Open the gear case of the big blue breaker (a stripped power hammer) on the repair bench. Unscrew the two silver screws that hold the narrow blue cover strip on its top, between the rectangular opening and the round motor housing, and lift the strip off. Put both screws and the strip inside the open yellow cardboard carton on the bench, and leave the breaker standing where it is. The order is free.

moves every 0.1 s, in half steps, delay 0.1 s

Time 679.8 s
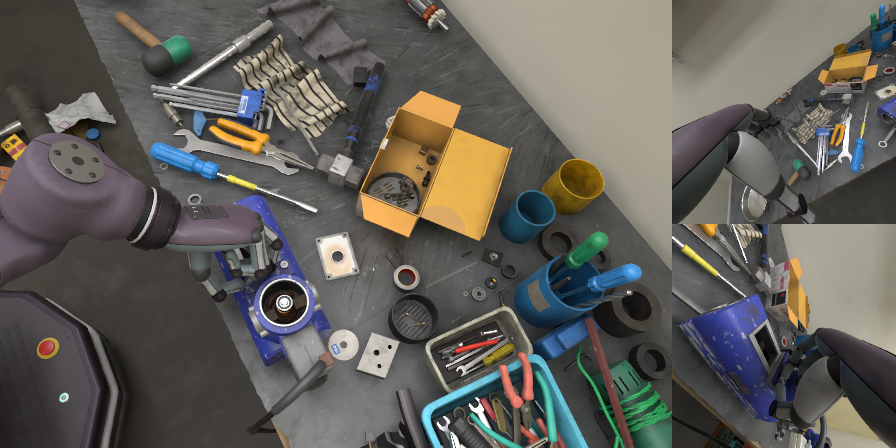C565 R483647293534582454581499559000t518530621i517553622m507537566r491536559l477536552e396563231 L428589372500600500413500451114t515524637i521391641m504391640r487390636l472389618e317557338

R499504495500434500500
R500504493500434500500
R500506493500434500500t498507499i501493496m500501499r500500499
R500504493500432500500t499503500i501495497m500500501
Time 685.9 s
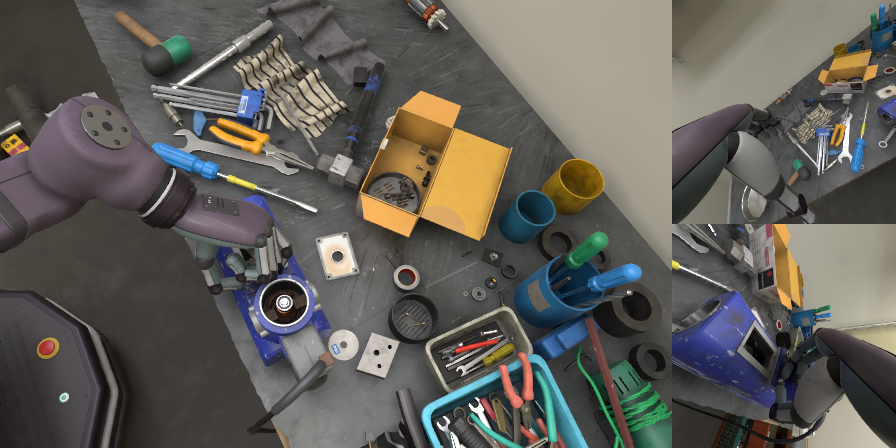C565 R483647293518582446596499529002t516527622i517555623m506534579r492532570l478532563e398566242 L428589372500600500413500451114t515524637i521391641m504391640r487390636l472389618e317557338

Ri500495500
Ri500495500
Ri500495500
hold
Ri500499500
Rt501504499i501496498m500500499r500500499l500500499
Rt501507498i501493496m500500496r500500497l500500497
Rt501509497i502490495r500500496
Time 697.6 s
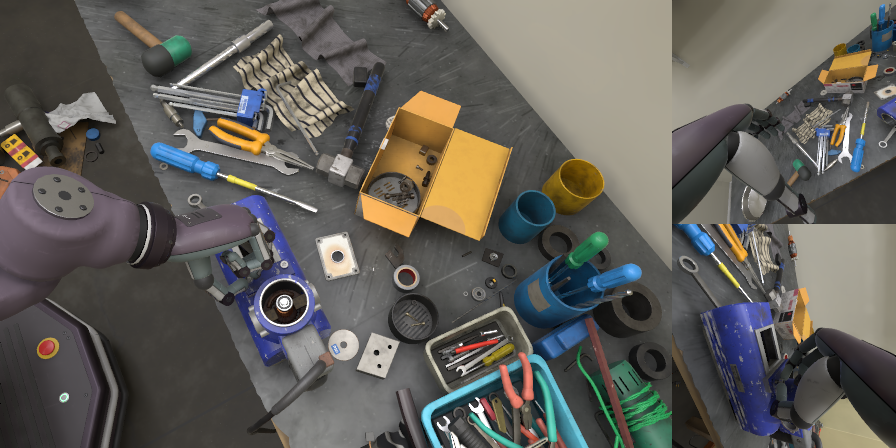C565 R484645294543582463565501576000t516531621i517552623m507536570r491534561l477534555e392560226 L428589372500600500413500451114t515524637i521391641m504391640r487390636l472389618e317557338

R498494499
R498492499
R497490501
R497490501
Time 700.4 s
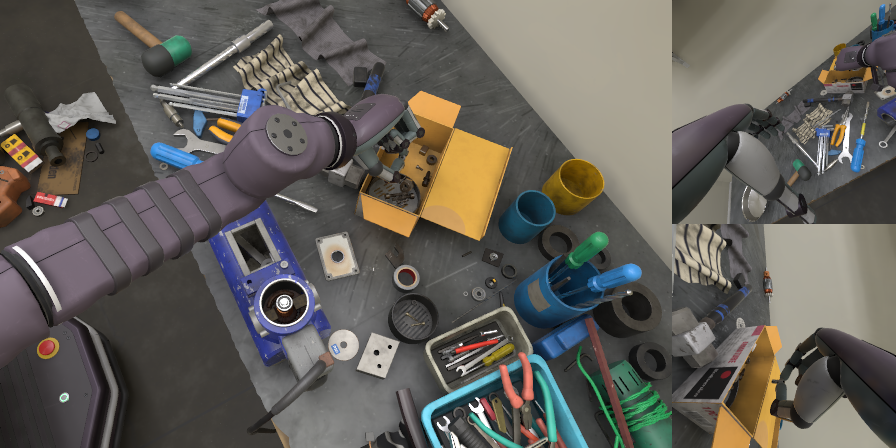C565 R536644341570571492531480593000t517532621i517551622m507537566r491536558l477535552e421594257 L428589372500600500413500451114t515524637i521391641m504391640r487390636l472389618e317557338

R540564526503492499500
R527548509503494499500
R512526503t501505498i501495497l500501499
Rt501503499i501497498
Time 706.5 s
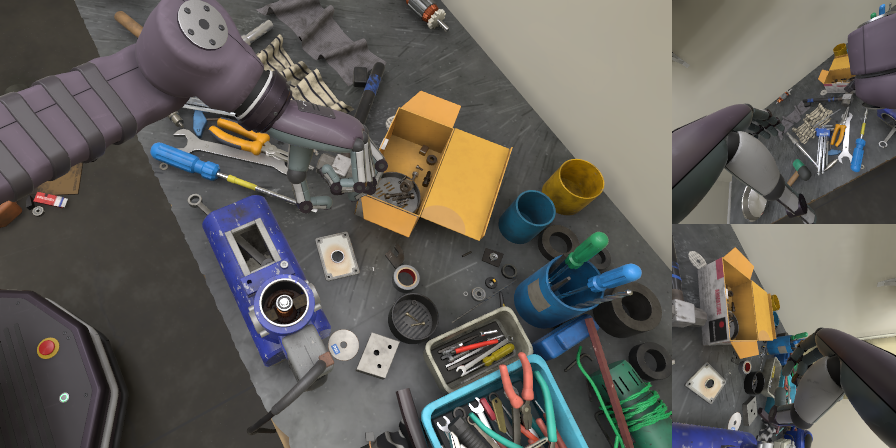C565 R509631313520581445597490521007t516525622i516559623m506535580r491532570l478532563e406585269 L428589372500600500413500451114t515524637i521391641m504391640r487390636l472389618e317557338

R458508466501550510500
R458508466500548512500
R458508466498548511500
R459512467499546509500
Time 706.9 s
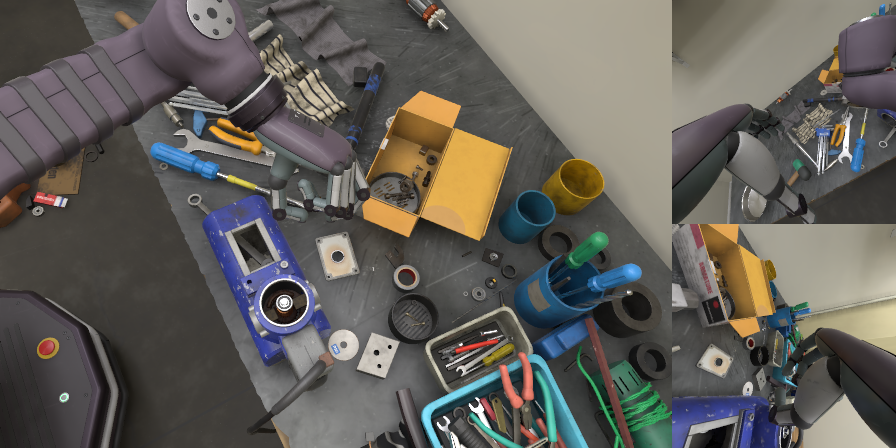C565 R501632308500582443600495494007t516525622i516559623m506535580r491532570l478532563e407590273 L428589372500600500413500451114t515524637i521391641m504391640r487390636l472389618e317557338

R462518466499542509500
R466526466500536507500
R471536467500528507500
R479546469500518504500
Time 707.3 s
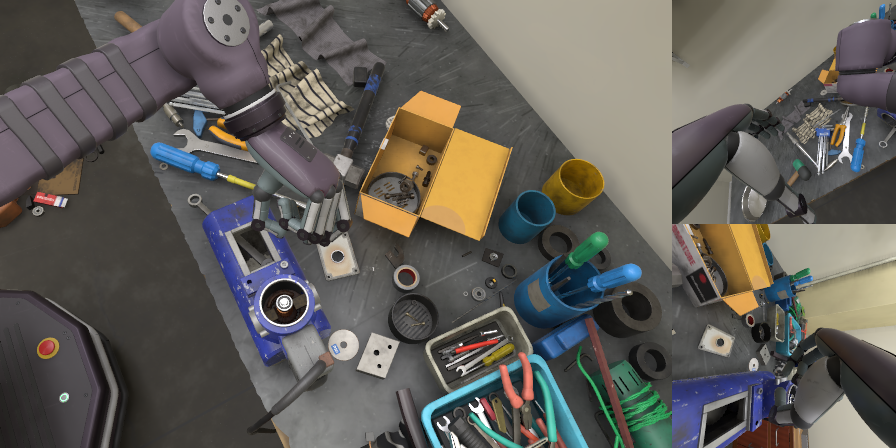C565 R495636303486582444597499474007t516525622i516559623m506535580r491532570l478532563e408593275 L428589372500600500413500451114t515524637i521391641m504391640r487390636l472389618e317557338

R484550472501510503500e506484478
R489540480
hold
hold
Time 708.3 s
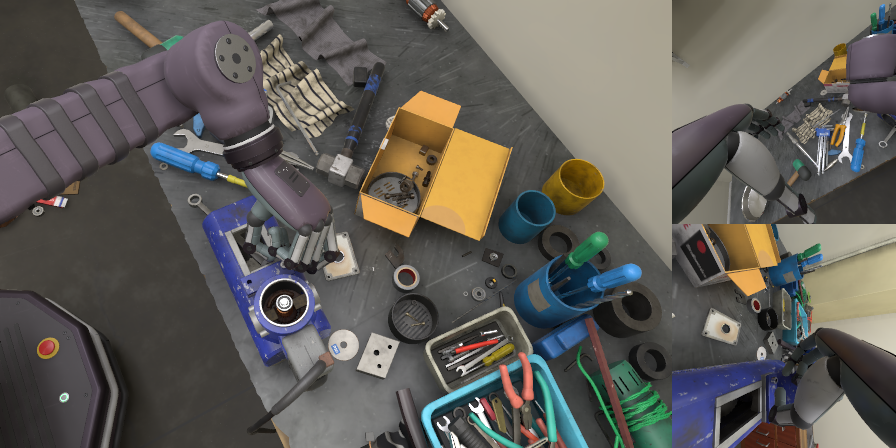C565 R493644299482582446595501469007t516525622i516559623m506535580r491532570l478532563e409591272 L428589372500600500413500451114t515524637i521391641m504391640r487390636l472389618e317557338

R498516496
R498514496500500500500
R499510497
R498506499
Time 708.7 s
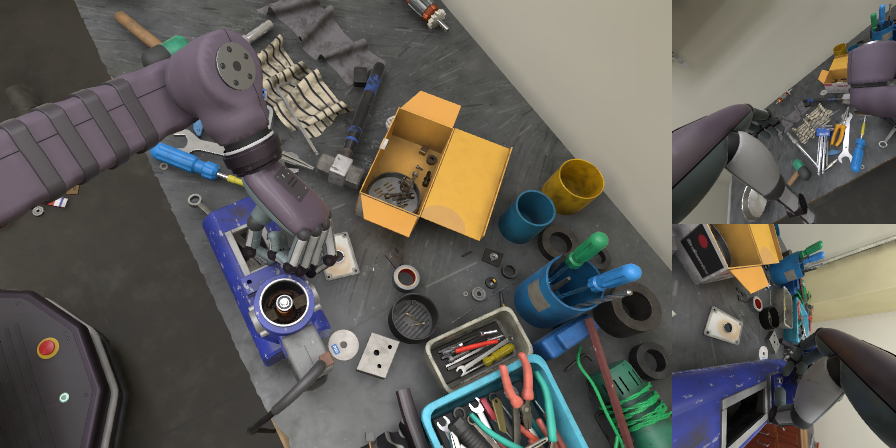C565 R492647299482582445595500468007t516525621i516559623m506535580r491532570l478532563e409590272 L428589372500600500413500451114t515524637i521391641m504391640r487390636l472389618e317557338

hold
Rt501505500i500495500
hold
hold
R499504497i501495500
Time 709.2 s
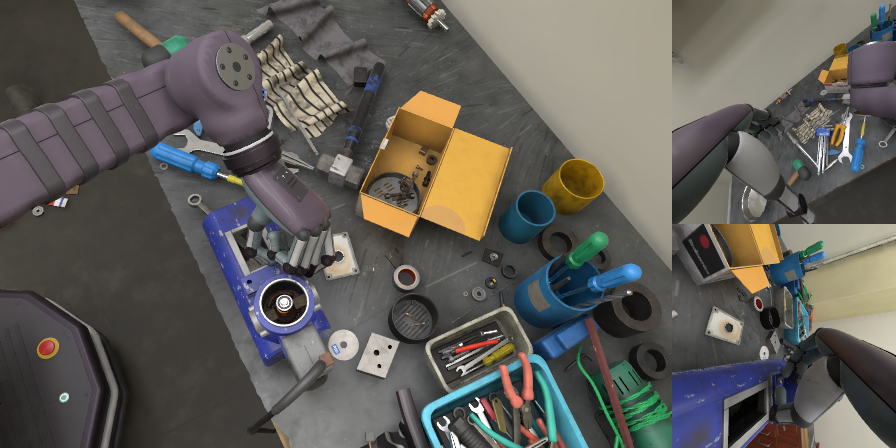C565 R492646299482582446595500468004t516527622i516557623m507534580r491532570l478532563e409591272 L428589372500600500413500451114t515524637i521391641m504391640r487390636l472389618e317557338

Ri501495500
Rt501499500i501495500
Rt500500499i500498499
Rt500503498i500496497m500501497r500501497l500500497
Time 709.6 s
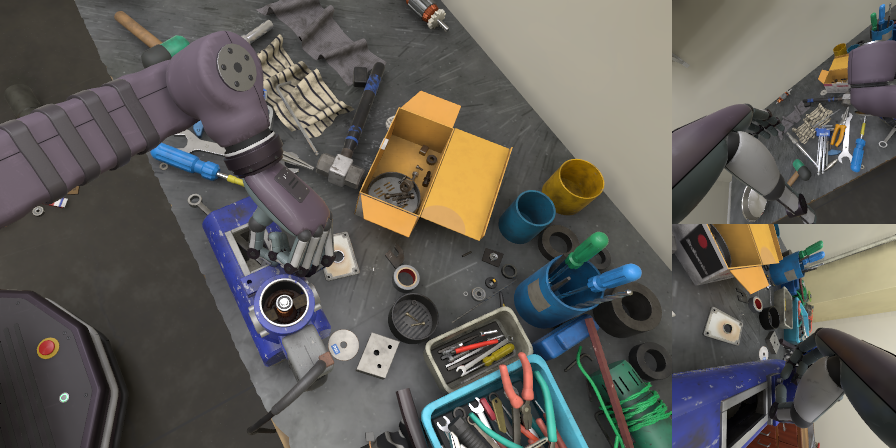C565 R493646299482582446595499468001t516528621i517553623m507534580r491532570l478532563e409591272 L428589372500600500413500451114t515524637i521391641m504391640r487390636l472389618e317557338

Rt501507498i501493496m500500496r500500496
Rt501507498m500500496r500500496l500500497
Rt501507499i501492497m500500496r500501496l500501497
Rm500500496r500501496l500501497
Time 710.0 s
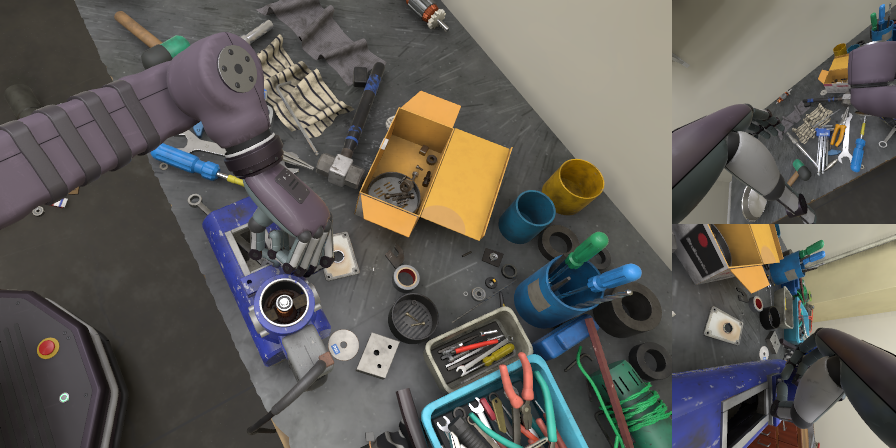C565 R493647299482582446595500468000t516532620i517552621m507535574r491533565l478532559e409591272 L428589372500600500413500451114t515524637i521391641m504391640r487390636l472389618e317557338

Ri501491496m500500496r500501497l500501497
Ri502491496m500500496r500501497l500501497
Rm500500496r500501497l500501497
Rm500501497r500501497l500501497
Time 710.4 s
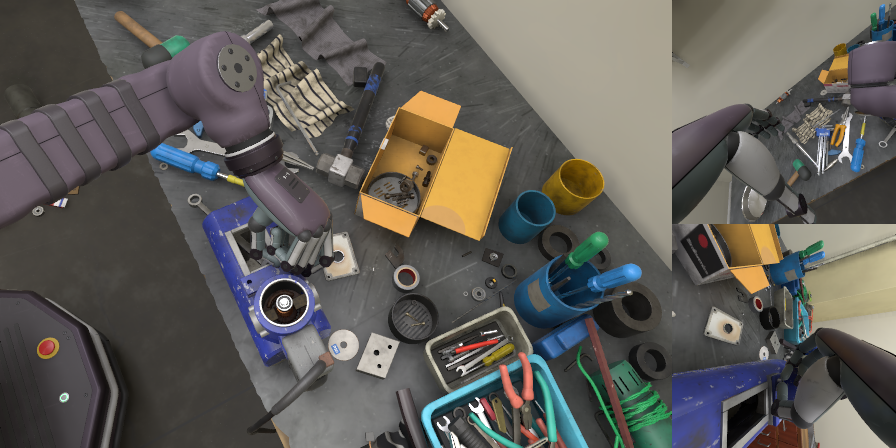C565 R493647299482582446595499468000t516532621i517552622m507535569r491534561l478534555e409591272 L428589372500600500413500451114t515524637i521391641m504391640r487390636l472389618e317557338

R496504500500496500500
R496504500500478500500t501506498m500502498r500501498l499501498
R496504500500458500500
R496504500499440502500
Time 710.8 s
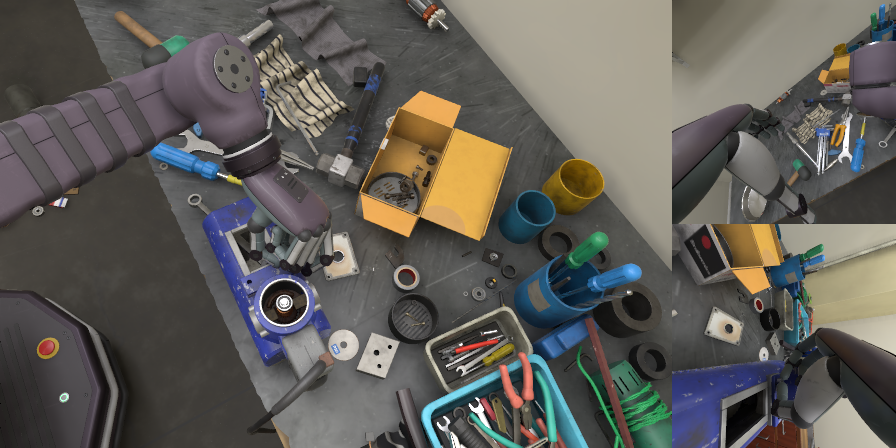C565 R493647299487582444597499476000t516532621i518551622m507537566r491536558l477535552e407587269 L428589372500600500413500451114t515524637i521391641m504391640r487390636l472389618e317557338

R496504500499434502500
R493504500499430502500
R493504500502430501500t502508498i501491496r500501499l500501500
R493502500502428501500
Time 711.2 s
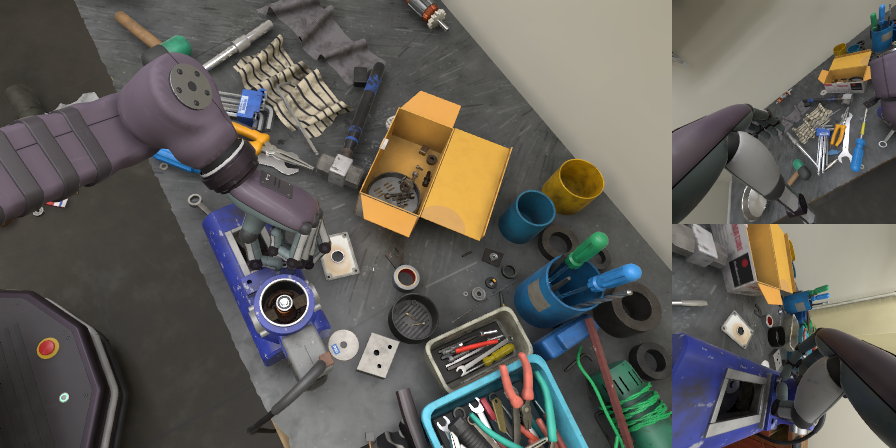C565 R494647298505581442600499507000t516532621i518551622m507537566r491536558l477535552e404578262 L428589372500600500413500451114t515524637i521391641m504391640r487390636l472389618e317557338

R493502500502428501500
R494502499500428500500
R492502498500430500500
R493502496500430500500
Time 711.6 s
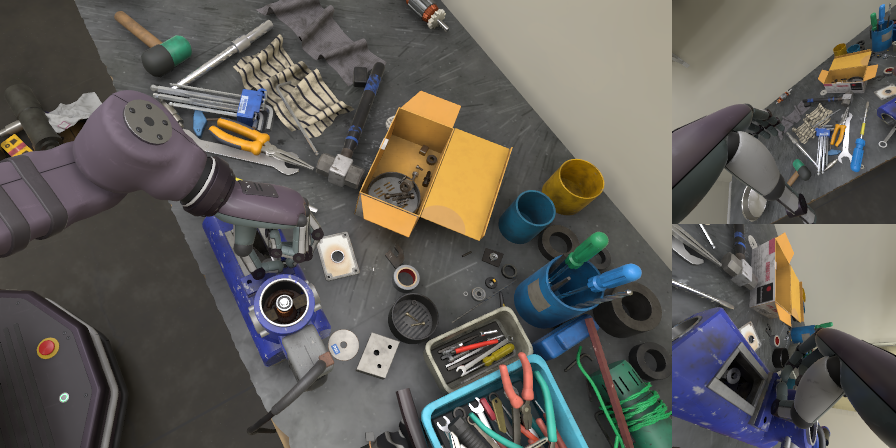C565 R494646299529582450587499549000t516532621i517551623m507537566r491537557l477536552e399567246 L428589372500600500413500451114t515524637i521391641m504391640r487390636l472389618e317557338

R493502496499432502500
R495502497499450502500
hold
hold
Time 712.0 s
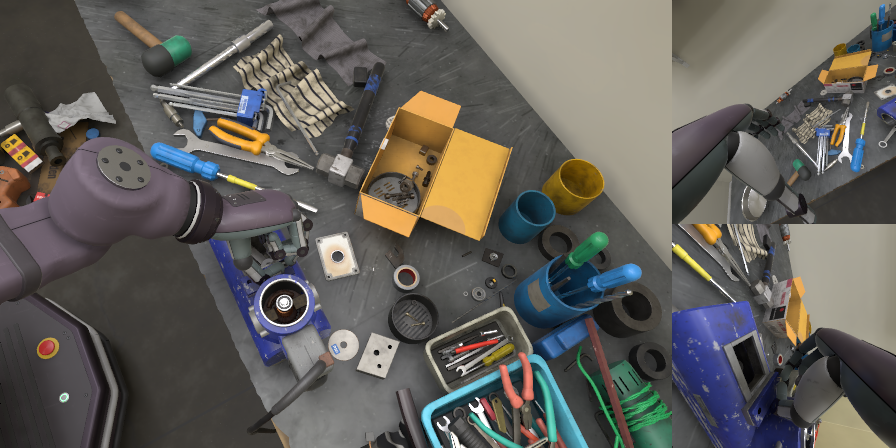C565 R495646299541582459570500571000t517533621i517551623m507537566r491537557l477536552e397564238 L428589372500600500413500451114t515524637i521391641m504391640r487390636l472389618e317557338

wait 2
Rt501505498i502492496
Rt500502499i500497498
Rt500499500i500501500
Rt499496500i499503500
Rt499494502i499505500
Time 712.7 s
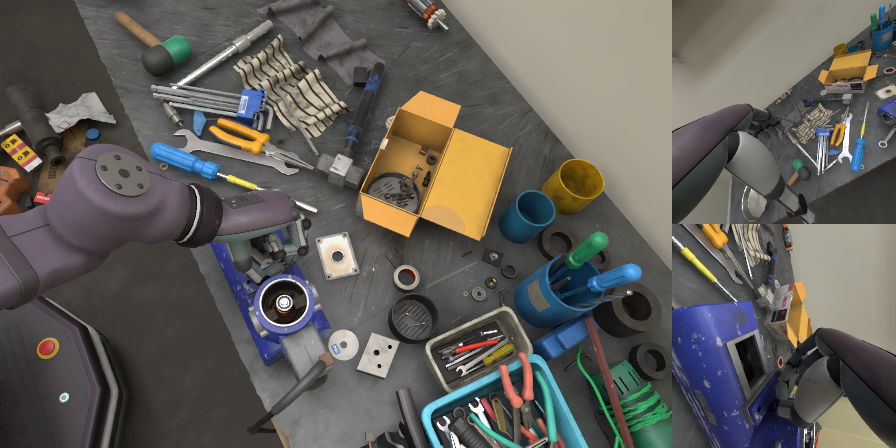C565 R495646299542582461568500573000t516532621i517552623m507537566r491537557l477536552e397564236 L428589372500600500413500451114t515524637i521391641m504391640r487390636l472389618e317557338

Rt499492501i499508500m500498506r500498505l501498504
Rt500496500i499508500m500497509r500496508l501496507
R498502499t501497500i499506500m500498509r500497509l501497507
R498500499500504500500i500501500m500500507r500499507l500499506
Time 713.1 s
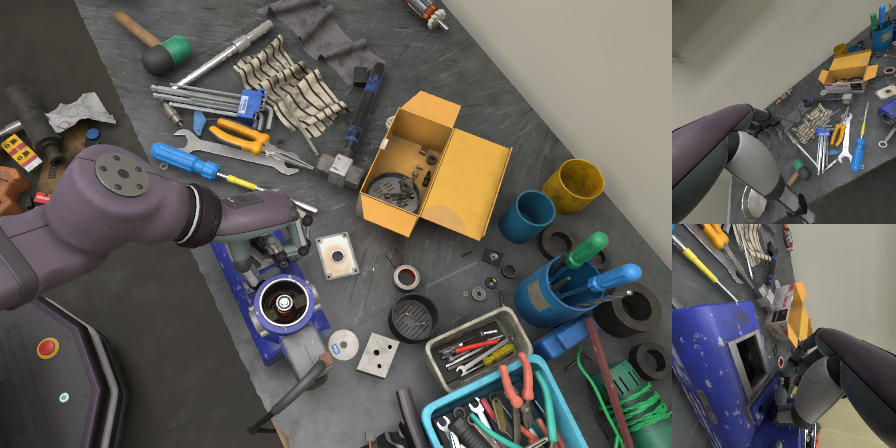C565 R495647299542582461568500573007t515525621i516560623m507535572r491534562l478533556e397564236 L428589372500600500413500451114t515524637i521391641m504391640r487390636l472389618e317557338

R498500499501532498500i500498500m500501505r500499505l500500504
R502500501501562498500
R502502501501588498500
R501502503500600500500t502498501
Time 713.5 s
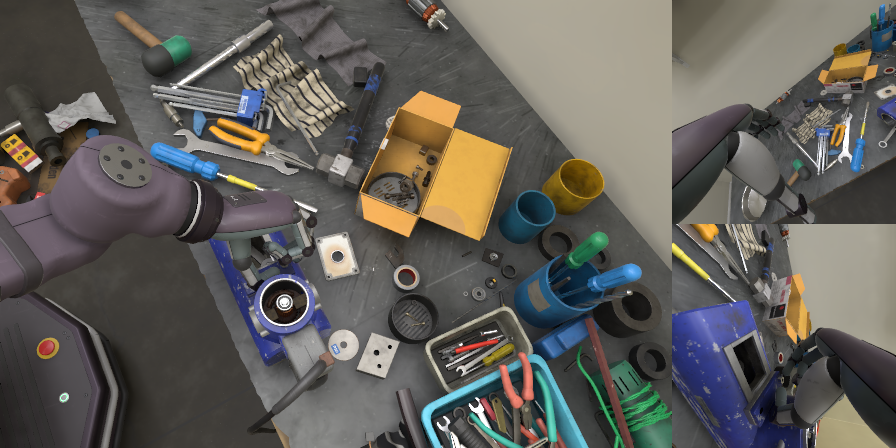C565 R495647299537582456577500564007t515525621i516560623m507535579r491532570l478532562e398565240 L428589372500600500413500451114t515524637i521391641m504391640r487390636l472389618e317557338

R501502503500604500500
R498502503500604500500t503499501
R498504503498604499500
R498504503498598499500t503504501i501495500
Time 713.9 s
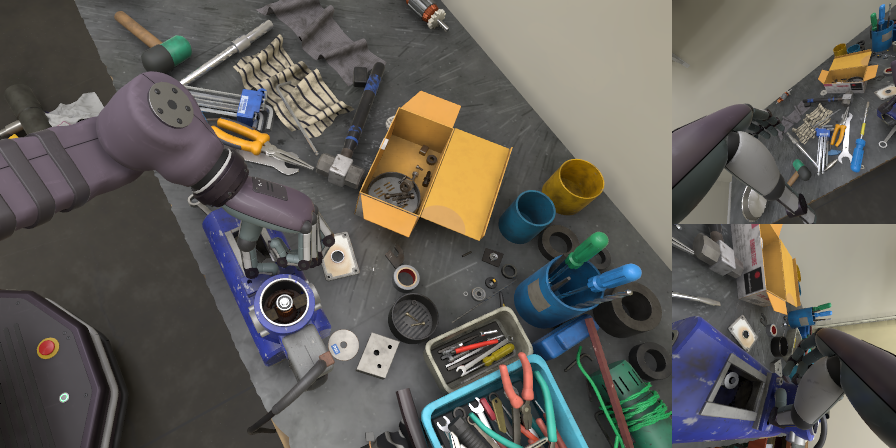C565 R494647298508582444599500514008t515524621i516560623m507535579r491532570l478532562e402574258 L428589372500600500413500451114t515524637i521391641m504391640r487390636l472389618e317557338

R496506502497574501500t502505500
Rt502500500i501495500
R493506500499518502500t501501499i500497498
Rt501501499i500496498m500500497r500501498l500500498
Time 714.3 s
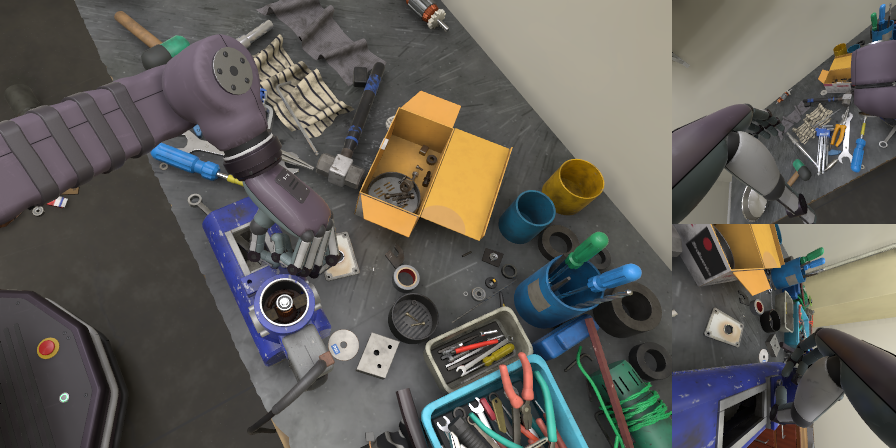C565 R494647299484582445595499470005t515527621i516558623m507535579r491532570l478532562e408590272 L428589372500600500413500451114t515524637i521391641m504391640r487390636l472389618e317557338

Rm500500496r500501497l500500497
R493504500m500500496r500500496
Rm500500497r500501497l500501498
hold
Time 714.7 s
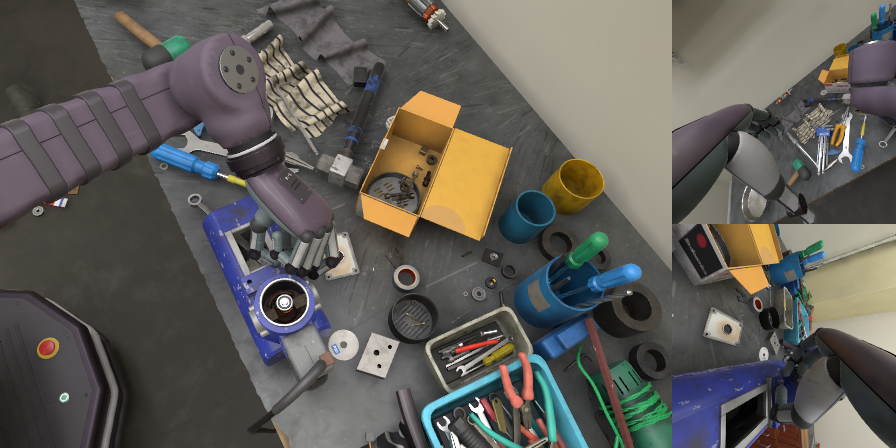C565 R493647299482582446595499468005t515528620i516559622m507535575r491533566l478532559e408591273 L428589372500600500413500451114t515524637i521391641m504391640r487390636l472389618e317557338

Rr500501499l500500499
Rm500500499
R493502500500500500500
R493500500498500496500t501499500i501497499m500500502r500499502l500500501
R493500500497500494500t501498501i500499500m500500505r500499504l500499504
Rm500500506r500499505l500499504
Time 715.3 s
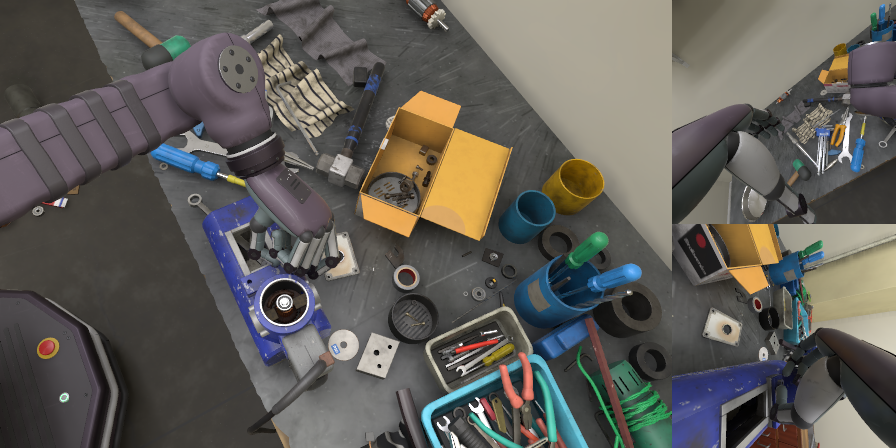C565 R493647299483582445595498468005t515528620i516559622m507535576r491533567l478532560e408591273 L428589372500600500413500451114t515524637i521391641m504391640r487390636l472389618e317557338

Rt501497501
Rt501497501i500499500
Rt501497502
Rt501502502i500495501
Rt501503501i501495500
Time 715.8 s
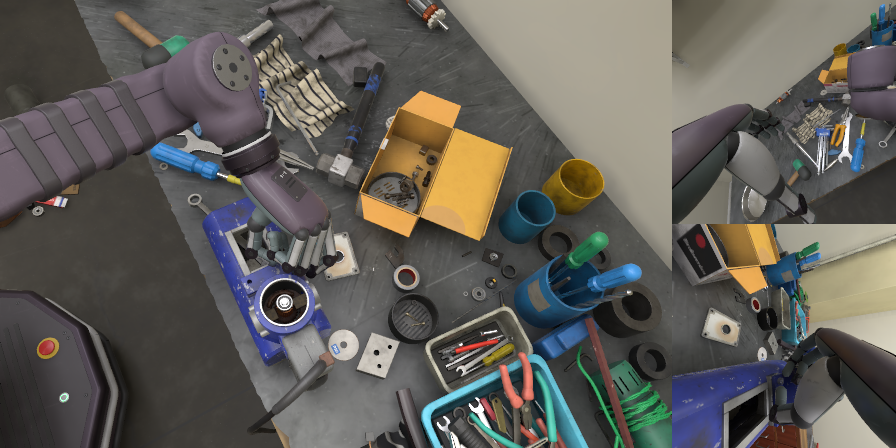C565 R493647299484582444595496468005t516527621i516558623m507535579r491532570l478532562e407590273 L428589372500600500413500451114t515524637i521391641m504391640r487390636l472389618e317557338

Rt501503501i501495500
Rt501503500i501494499
hold
Rt501503500i500499500
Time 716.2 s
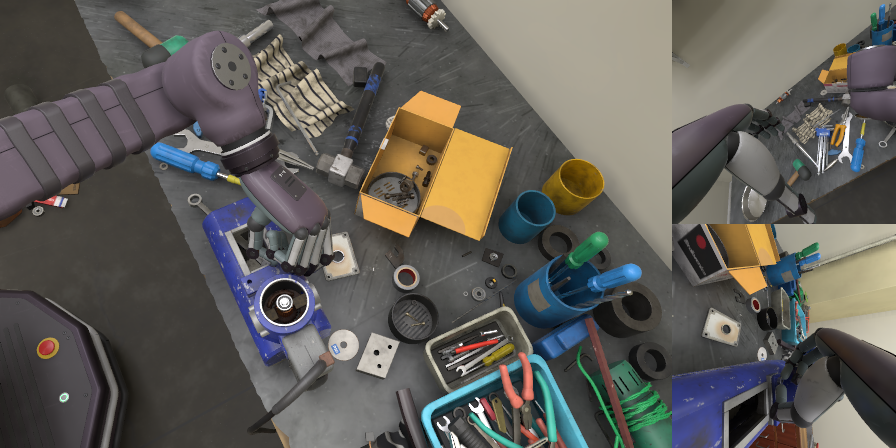C565 R493646299485582444595496468000t516529621i517553623m507535579r491532570l478532562e407590273 L428589372500600500413500451114t515524637i521391641m504391640r487390636l472389618e317557338

Rt501499500i500498499
Rt501502499i501495498m500500498r500500498l500501498
Rt501505498i501492496m500500496r500500496l500500497
Rt501507497i501491495m500500496l500500497
R497502498t501508498i502491496m500500496r500501496l500500497
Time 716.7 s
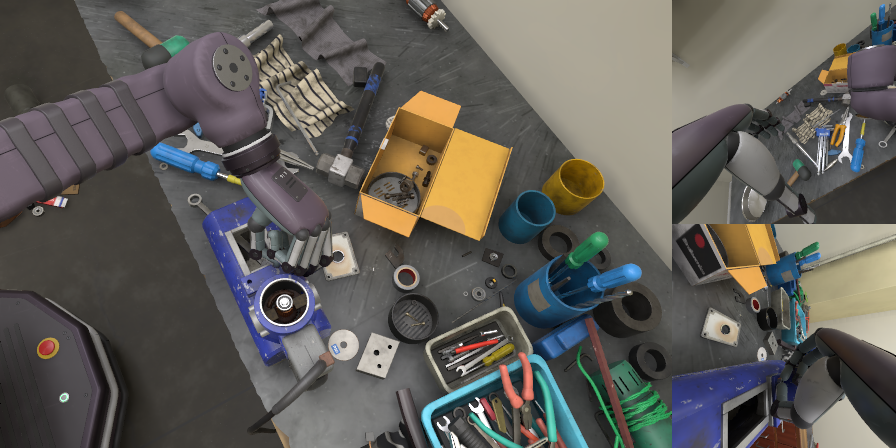C565 R493647299484582444595496468000t516531620i517551622m507535576r491532567l478532560e407590273 L428589372500600500413500451114t515524637i521391641m504391640r487390636l472389618e317557338

Rm500500496r500501496l500501497
Rm500500496l500501497
Rm500500496r500501497l500501497
Rm500500496r500501497l500501497
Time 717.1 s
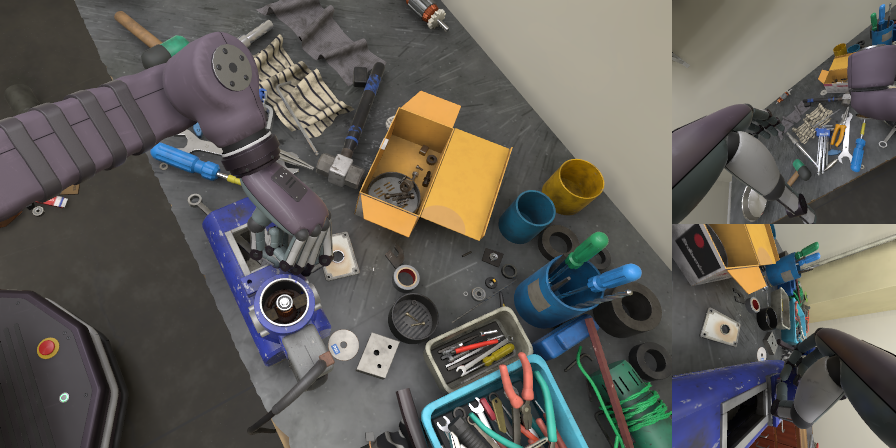C565 R493646299485582444595496468000t516532621i518551622m507535571r491534562l478533555e407590273 L428589372500600500413500451114t515524637i521391641m504391640r487390636l472389618e317557338

hold
Rm500501497r500501497l499501498
R497502501500490500500
R497502501500470500500e489460468
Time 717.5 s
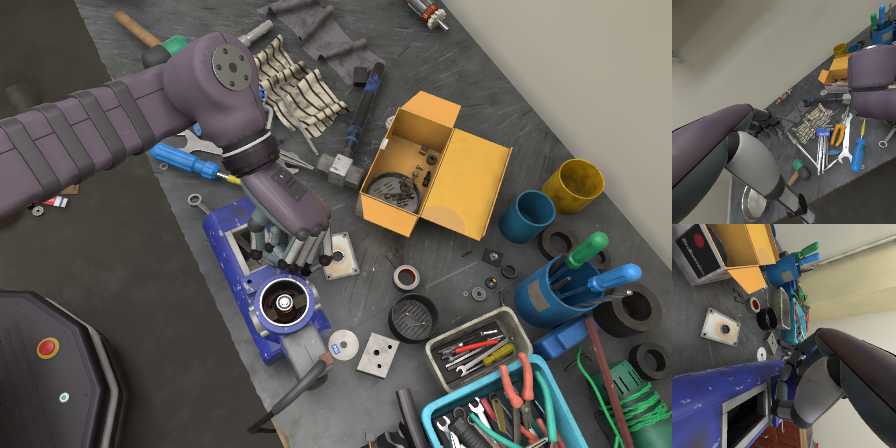C565 R493646299485582444595496468000t516532621i518551623m507536567r491535559l477534553e407590273 L428589372500600500413500451114t515524637i521391641m504391640r487390636l472389618e317557338

R496502502500450500500m500502499r500501499l500501499
R496502502502436501500
R495502501502430501500
R493502500502428501500
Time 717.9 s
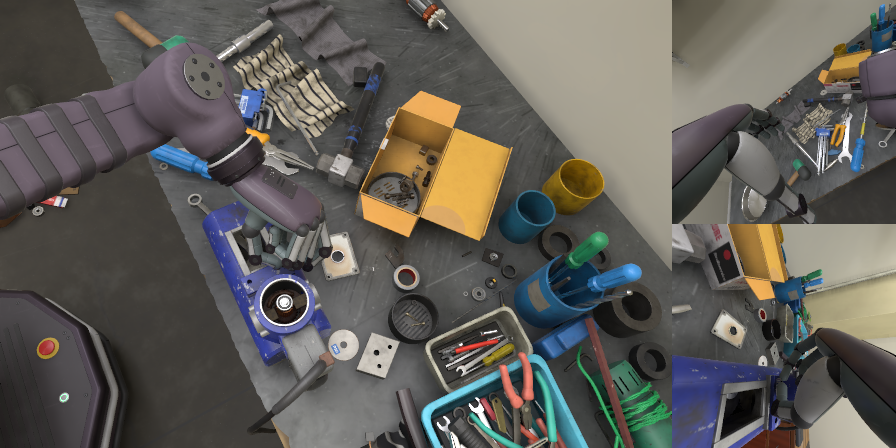C565 R494646299502582442600496497000t516531621i518550623m507538566r491536557l477535552e403579263 L428589372500600500413500451114t515524637i521391641m504391640r487390636l472389618e317557338

R493502500500428500500
R493502500500430500500
R493502500499430502500
R494502499499430502500
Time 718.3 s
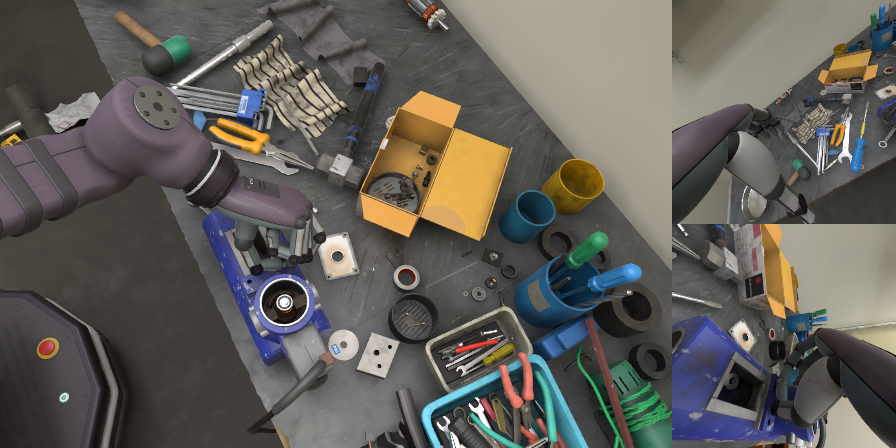C565 R494646299521581446595496530000t516532621i518550623m507538566r491536557l477535552e400571254 L428589372500600500413500451114t515524637i521391641m504391640r487390636l472389618e317557338

R492502498499428502500
R492502498502428501500
R492502498502438501500t501504498i500495497
R494504499502458501500t500501500i500499500
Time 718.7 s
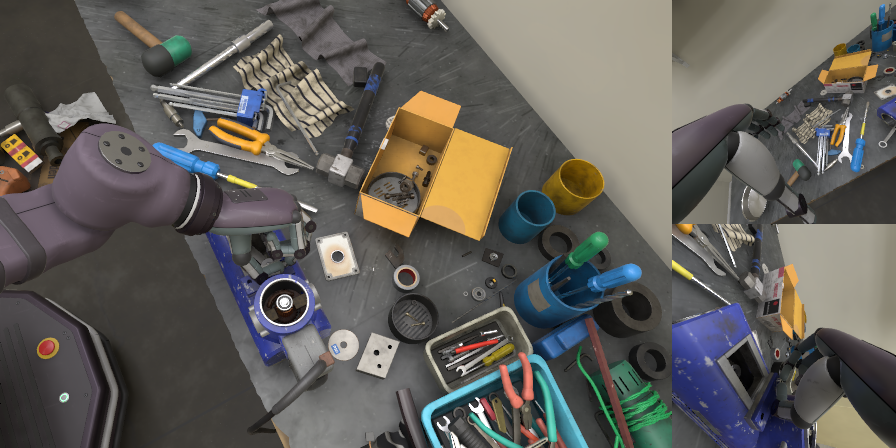C565 R495646299541581459574496567000t516532621i518550623m507538566r491536557l477535552e396564239 L428589372500600500413500451114t515524637i521391641m504391640r487390636l472389618e317557338

Rt499498500i500502500
R496502500t499495501i500504500
Rt499492501i499508500m500499503r500499502l500499502
Rt500493500i499509500m500498508r500498506l500498505
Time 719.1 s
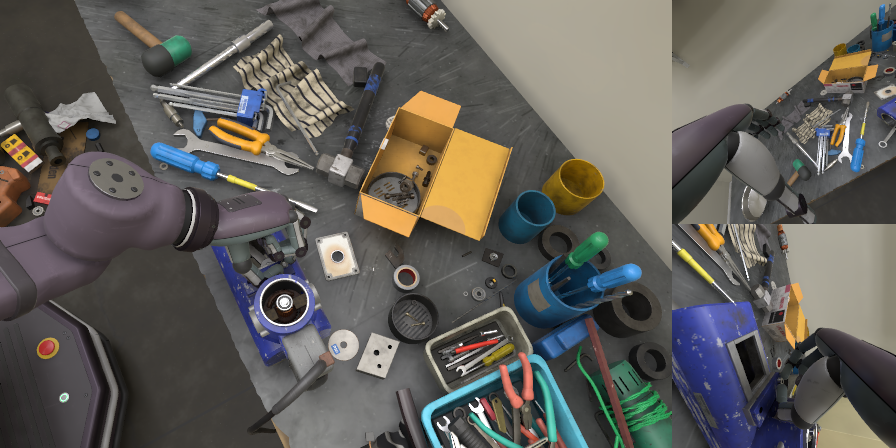C565 R495647300544582463568496573003t515527621i517554622m507538566r491536558l477535552e396563236 L428589372500600500413500451114t515524637i521391641m504391640r487390636l472389618e317557338

Rt501494501i499508501m500497509r500496508l501497508
Rt502496501i499503500m499499509r500497508l501498507
R498500499500514500500t502496501i499499500r500499506l500499505
R500500500500544500500i500498500m500500504r500500504
